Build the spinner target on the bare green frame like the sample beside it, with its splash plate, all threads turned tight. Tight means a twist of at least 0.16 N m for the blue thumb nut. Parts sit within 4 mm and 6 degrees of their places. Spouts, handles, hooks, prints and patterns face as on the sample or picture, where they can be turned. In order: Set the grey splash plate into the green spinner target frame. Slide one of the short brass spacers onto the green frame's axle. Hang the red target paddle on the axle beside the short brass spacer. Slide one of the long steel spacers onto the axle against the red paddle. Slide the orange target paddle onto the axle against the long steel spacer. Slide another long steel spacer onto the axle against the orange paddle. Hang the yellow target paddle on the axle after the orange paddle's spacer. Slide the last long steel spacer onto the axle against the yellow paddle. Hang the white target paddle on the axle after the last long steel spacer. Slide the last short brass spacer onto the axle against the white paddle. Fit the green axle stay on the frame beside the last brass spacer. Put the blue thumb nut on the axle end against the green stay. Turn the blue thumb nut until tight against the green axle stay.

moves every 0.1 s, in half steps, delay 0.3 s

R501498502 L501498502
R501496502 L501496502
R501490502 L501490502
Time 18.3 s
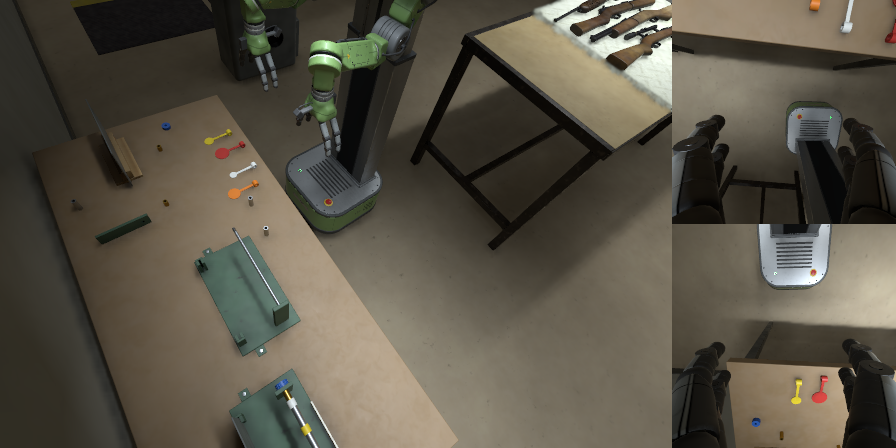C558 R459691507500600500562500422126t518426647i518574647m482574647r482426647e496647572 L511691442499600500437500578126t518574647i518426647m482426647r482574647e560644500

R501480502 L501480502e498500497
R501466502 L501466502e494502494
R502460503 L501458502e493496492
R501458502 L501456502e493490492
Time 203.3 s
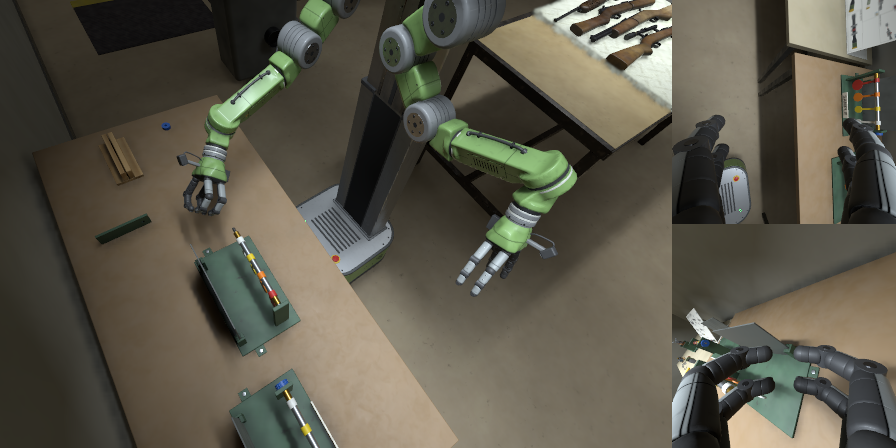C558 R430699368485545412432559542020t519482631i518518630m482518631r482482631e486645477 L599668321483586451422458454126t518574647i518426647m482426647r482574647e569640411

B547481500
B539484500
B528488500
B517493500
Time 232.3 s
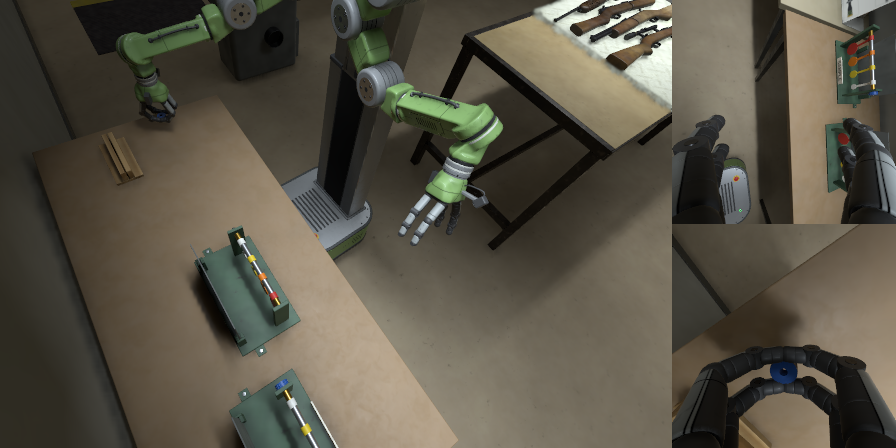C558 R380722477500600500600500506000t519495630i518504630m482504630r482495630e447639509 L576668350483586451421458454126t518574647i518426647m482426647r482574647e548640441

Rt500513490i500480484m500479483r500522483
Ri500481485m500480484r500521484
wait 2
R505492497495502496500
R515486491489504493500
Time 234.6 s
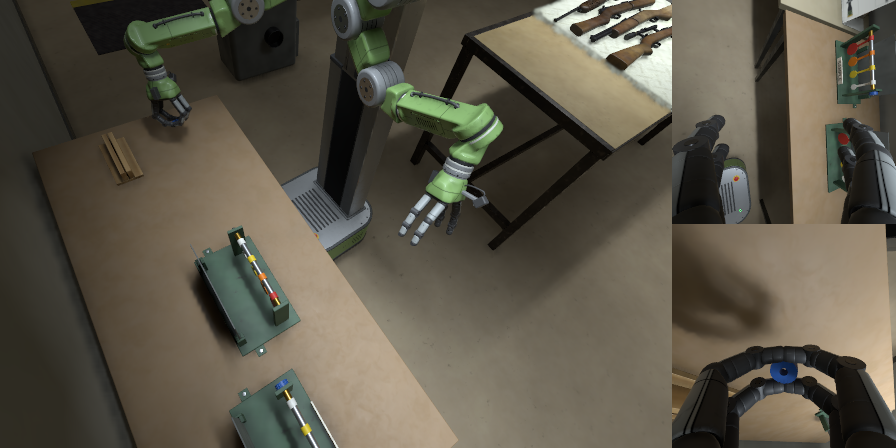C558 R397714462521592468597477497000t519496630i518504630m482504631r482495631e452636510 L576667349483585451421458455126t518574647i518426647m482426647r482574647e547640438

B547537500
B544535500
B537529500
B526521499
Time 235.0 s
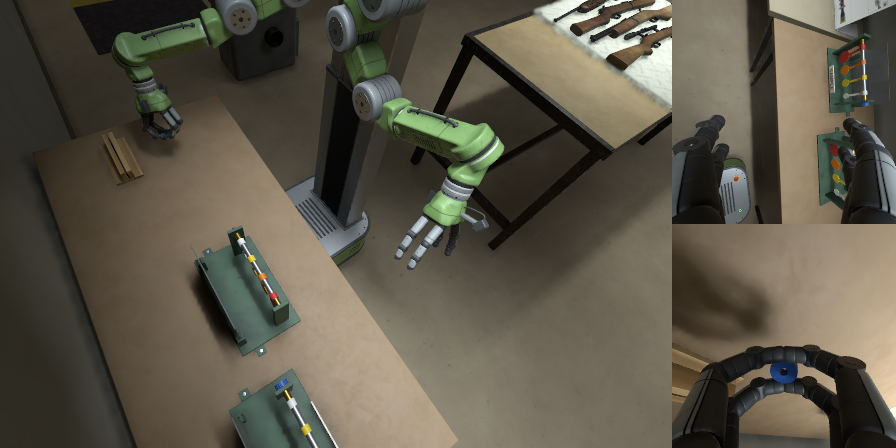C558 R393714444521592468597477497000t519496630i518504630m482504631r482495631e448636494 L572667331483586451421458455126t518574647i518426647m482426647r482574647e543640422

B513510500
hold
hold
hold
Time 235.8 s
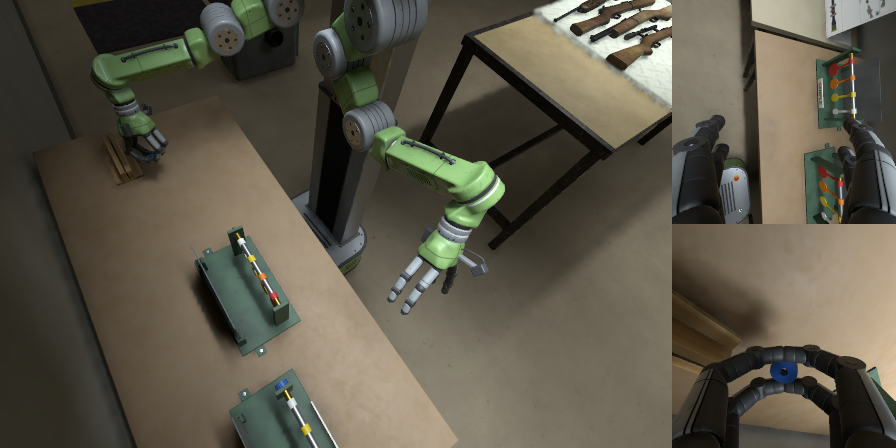C558 R388714425521592468597477497000t519496630i518504630m482504631r482495631e443636474 L567667312483585451421458455126t518574647i518426647m482426647r482574647e538640402

hold
hold
hold
R510494497496502498500
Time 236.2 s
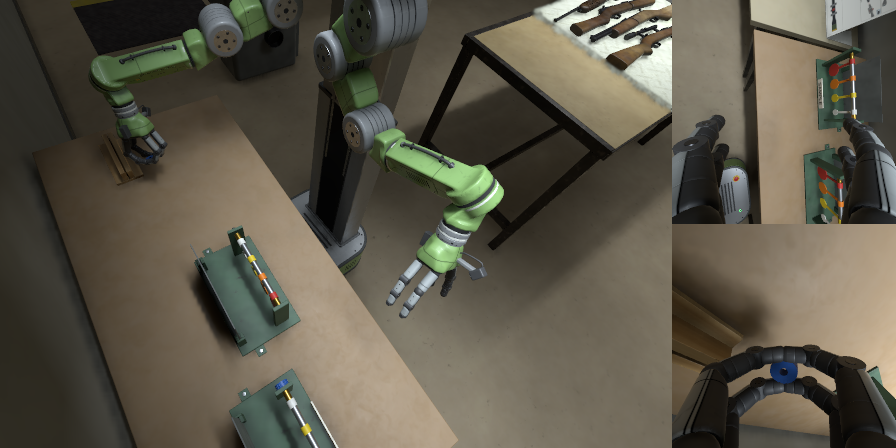C558 R388714423521593468597477497000t519496630i518504630m482504631r482495631e443636474 L566668310483586452421459454126t518574647i518426647m482426647r482574647e538640402

R522488487491502494500
R543484471485506486500
R561484458479508480500
R577482446472510473500
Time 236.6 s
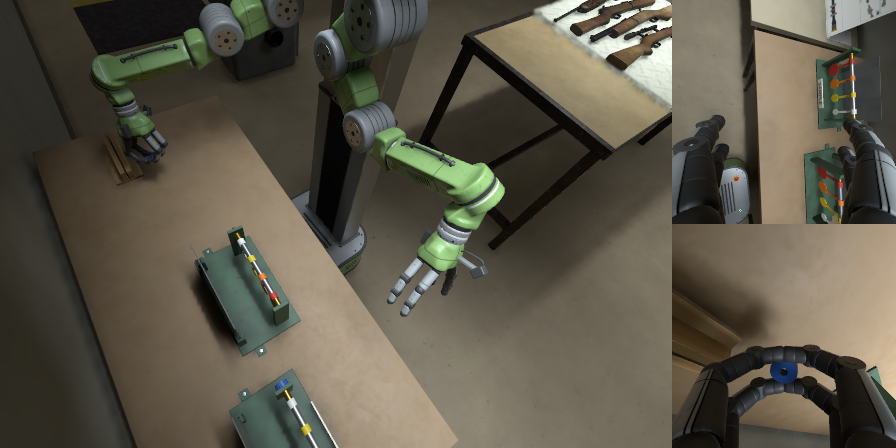C558 R389714423522592467597476496000t519496630i518504630m482504631r482495631e444636474 L567667311483586451421458455126t518574647i518426647m482426647r482574647e538640402

R586480437469512468500
R590480432468512466500
R592482428468510466500
R592484428468510466500
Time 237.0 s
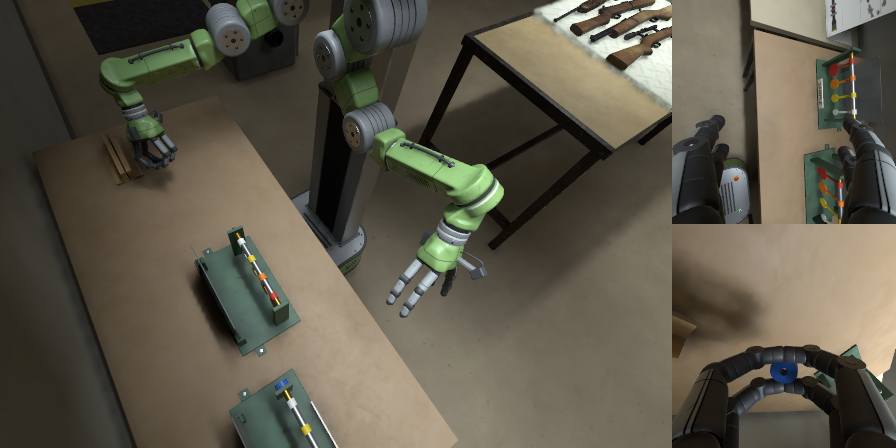C558 R400710415530583454593464496000t519496630i518504630m482504631r482495631e448636475 L567668310483586452421458454126t518574647i518426647m482426647r482574647e538640402

R591486426467510464500
R589486427467508464500
R591486426468506463500
R591488426468506463500e509518483
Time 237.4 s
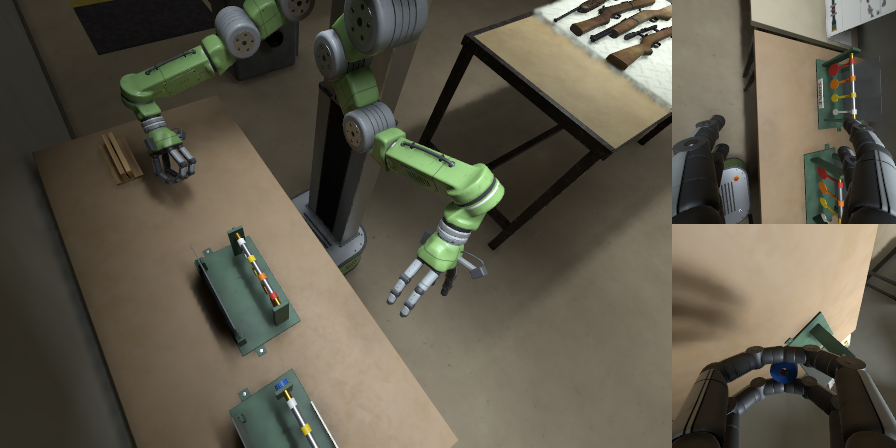C558 R421706397544560433580440500000t519496630i518504630m482504631r482495631e455639476 L567668311483586451421458454126t518574647i518426647m482426647r482574647e538640402

R590490425470506462500
R584490426471504464500
R578492432473504467500
R563494441476504472500
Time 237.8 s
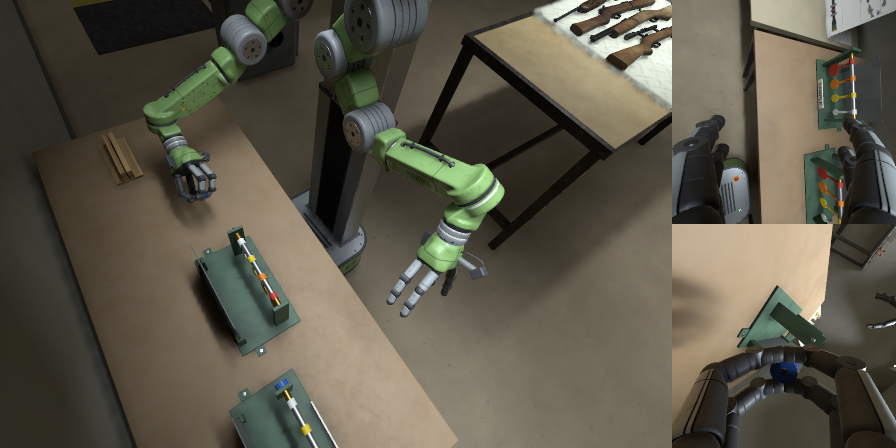C558 R440702381553532421563423512000t519496630i518504630m482504631r482495631e457643473 L567668311483586451421458454126t518574647i518426647m482426647r482574647e538640402

R548498455482502478500
R528498474489500486500
R514498489494500494500
R505498497
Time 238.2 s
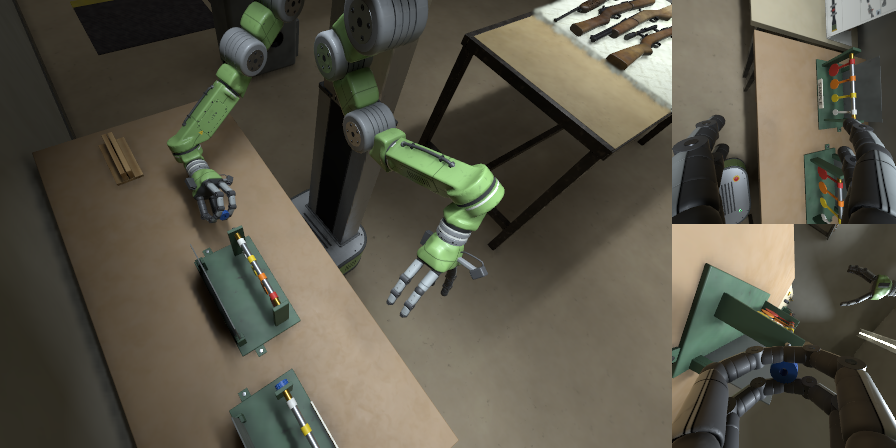C558 R453701369555508417548415523000t519496630i518504630m482504631r482495631e457647468 L567668310483586451421458454126t518574647i518426647m482426647r482574647e538640402

R504498500499500498500
R503498501499500498500
R501500502
hold
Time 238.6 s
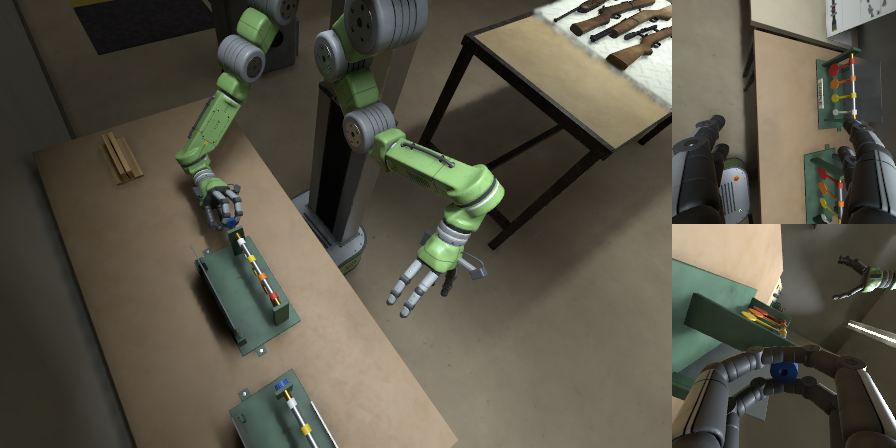C558 R457700364555500417542414528000t519496630i518504630m482504631r482495631e456649464 L567668310483586452421458454126t518574647i518426647m482426647r482574647e538640402

hold
hold
hold
hold
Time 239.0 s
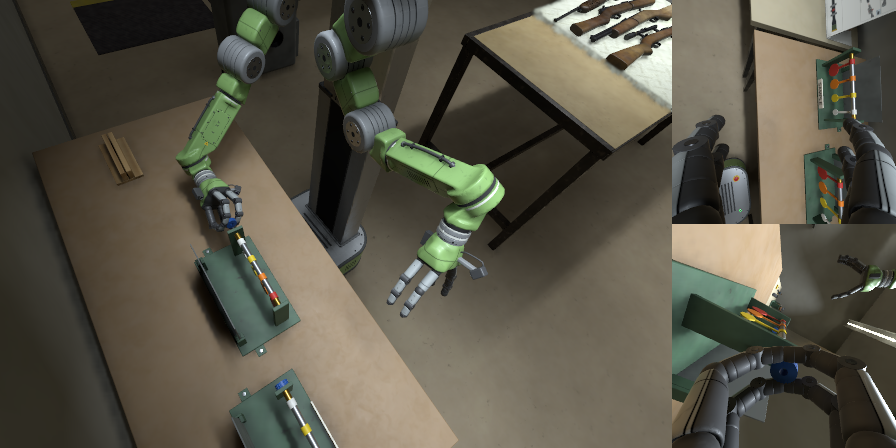C558 R457700364555500417542413528000t519496630i518504630m482504631r482495631e456649463 L567668310483586452421458454126t518574647i518426647m482426647r482574647e538640402

hold
R499500503
R500502500
R502502499501500502500
R502502496
R504500495
R506500494
R508498493
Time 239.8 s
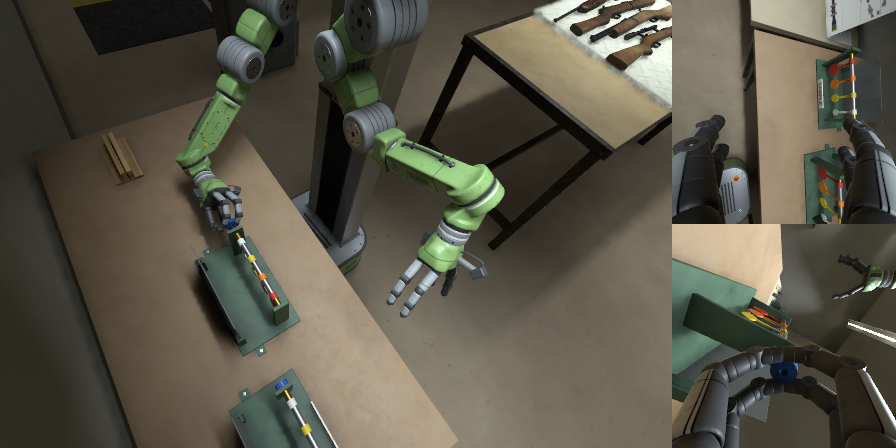C558 R457701364555500417542414527000t519496630i518504630m482504631r482495631e456649463 L567668310483586452421458454126t518574647i518426647m482426647r482574647e538640402

R506498494
R505498497
Ri500480485
R503498498
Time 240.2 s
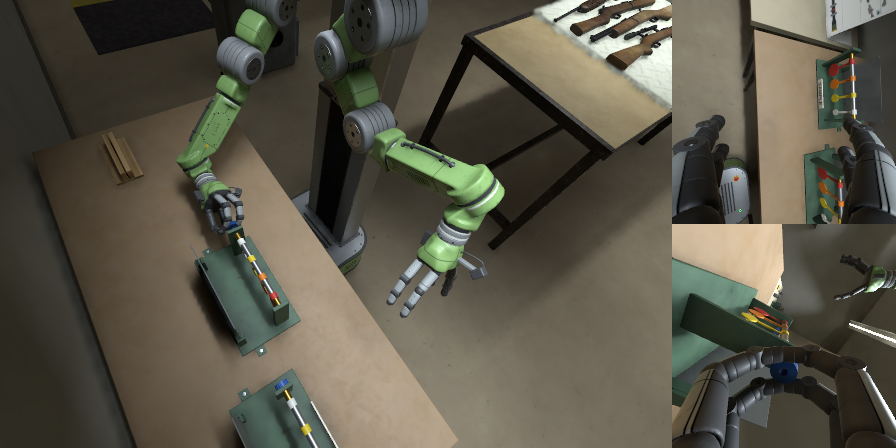C558 R458701362555501417542413527000t519496630i518504630m482504631r482495630e456649462 L567668310483586452421458454126t518574647i518426647m482426647r482574647e538640402

Ri500481485
hold
hold
hold
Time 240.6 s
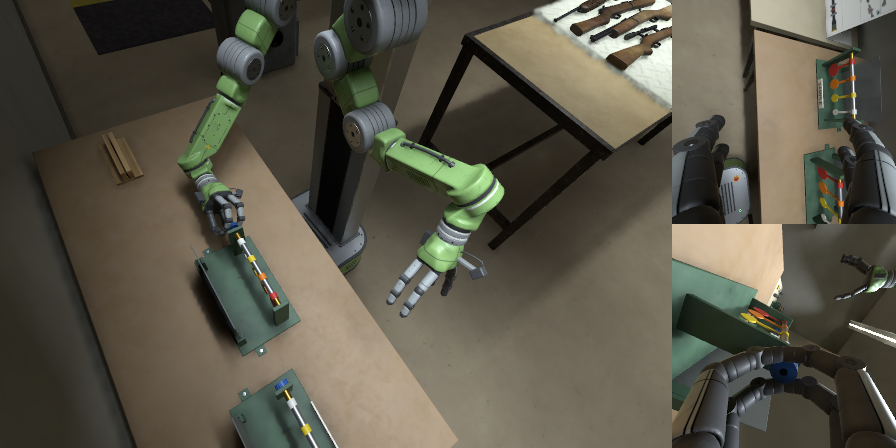C558 R459701361555501417542414527000t519496630i518504630m482504631r482495631e456649461 L567668310483586452421458454126t518574647i518426647m482426647r482574647e538640402

hold
R498496504
R497496502
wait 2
R500496500t500513491
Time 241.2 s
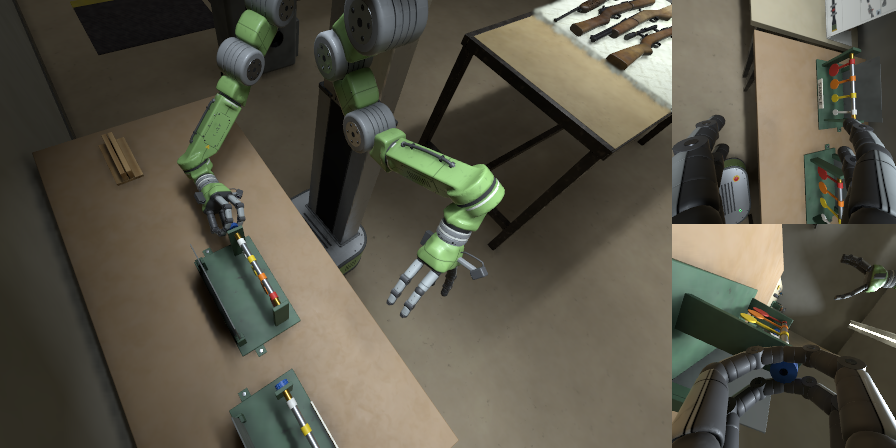C558 R459701361555501417542413527000t519496630i518504630m482504631r482495631e456649462 L567668310483586452421458454126t518574647i518426647m482426647r482574647e538640402

R501496497
R501496497
R501496497502500496500t500512491i500482486m500481485r500520485
R501496497514500480500t500511492i500483488m500483487r500518487e502502499
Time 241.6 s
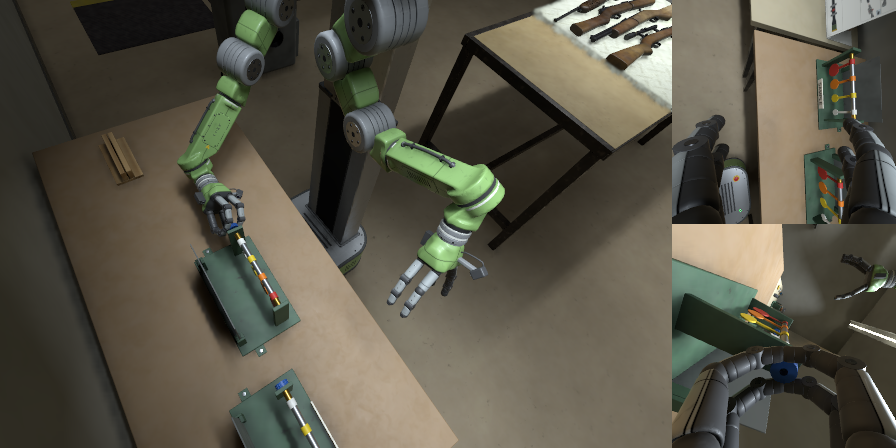C558 R459701361555501417542413527000t519496630i518504630m482504631r482495631e456649461 L567668310483586451421458454126t518574647i518426647m482426647r482574647e538640402

R501496497526500458500r500519487
R501496497545502431500
R501496497558500411500e499500498 Le500498500
R501496497566500400500r500518487
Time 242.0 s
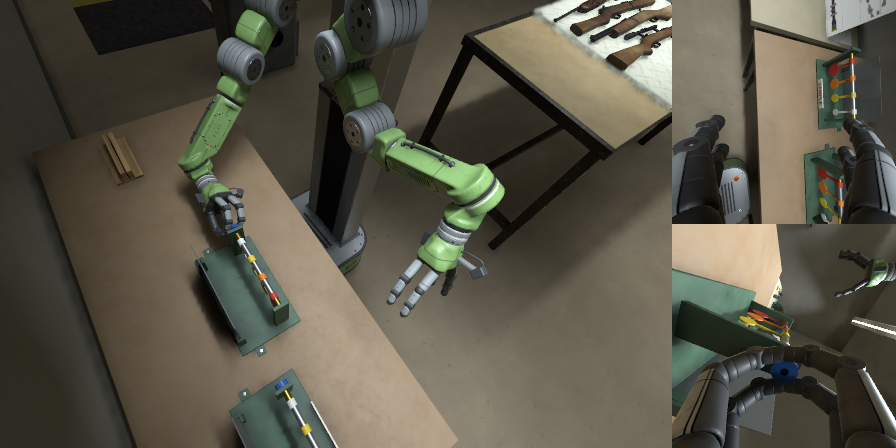C558 R459701361555501417534409521000t519496630i518504630m482504631r482495631e456649461 L567668311483586451421458455126t518574647i518426647m482426647r482574647e538640402

R501496497568500396500i500484488
R501496497568502396500
R501496497569500398500
R501496497569500398500
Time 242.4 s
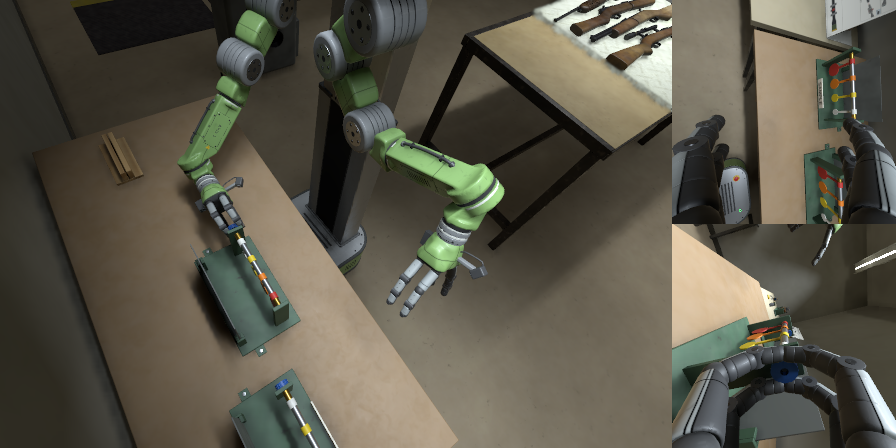C558 R459701361556501417466409476000t519496630i518504630m482504631r482495631e455648460 L567668311483586451421458455126t518574647i518426647m482426647r482574647e538640402

R501496497569500398500
R501496497569502398500
R501496497567502399500
R501496497569502398500
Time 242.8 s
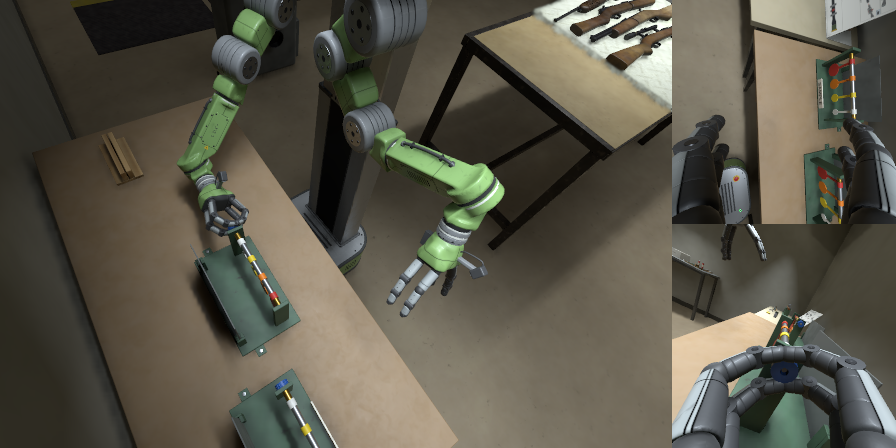C558 R459701361556501417421473446000t519496630i518504630m482504631r482495631e453645457 L567668311483586451421458455126t518574647i518426647m482426647r482574647e538640402

R501496497569502398500
R501496497569502398500
R501496497569502398500
R501496497569500398500
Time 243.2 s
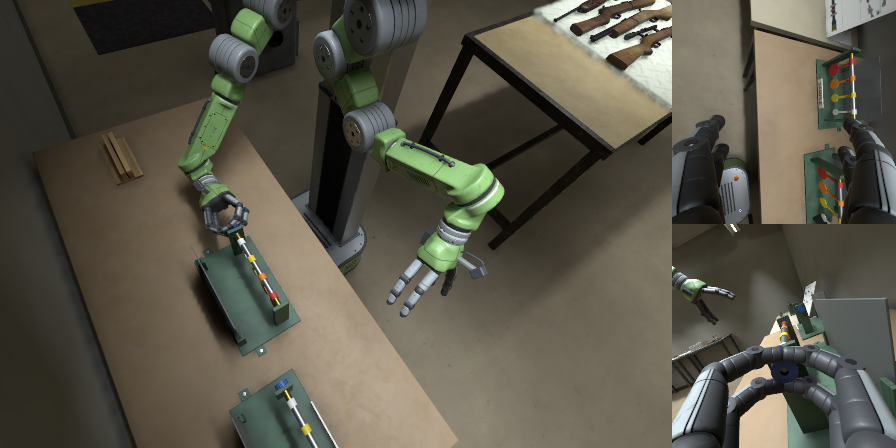C558 R459701361556500417431555453000t519496630i518504630m482504631r482495631e453644456 L567668311483586451421458455126t518574647i518426647m482426647r482574647e538640402

R501496497569500398500t500510492
R501496497569502398500
R501496497569502398500
R501496497569500398500
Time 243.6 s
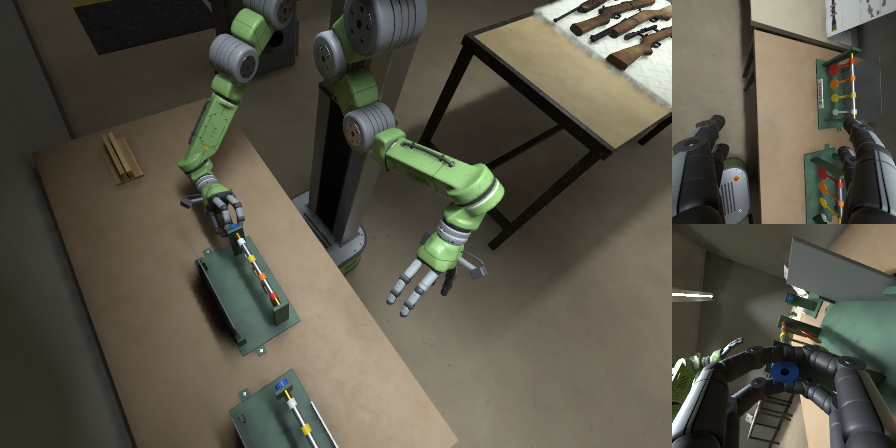C558 R459701361556500417490599493000t519496630i518504630m482504631r482496631e453644456 L567668311483586451421458455126t518574647i518426647m482426647r482574647e538640402

R501496497569500398500t500511492i500483488
R501496497569500398500
R501496497567500401500
R501496497555500418500i500484488
